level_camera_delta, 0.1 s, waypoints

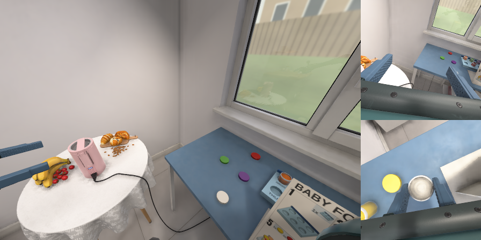R 690 535 -22, 14 93 -34, -91 0 -40, 47. L -388 253 233, 64 19 75, 76 1 -65, 110. Base. Camera 1388, 0 51 86, 100 0 0

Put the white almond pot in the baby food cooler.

R486484519500492500490 L500500500 B500500500
